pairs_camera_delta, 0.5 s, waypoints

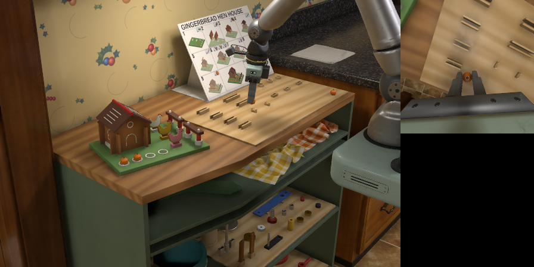R 166 -116 1776, -9 89 44, 19 -42 89, 20. Base. Camera 748, -1 -90 -43

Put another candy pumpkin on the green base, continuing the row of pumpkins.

position x=-147 y=+36 z=-118 rotation rx=+0.7 ry=-1.0 rz=+3.3 grip=-6 | base forward=+0 left=+0 turn_left=+0.0
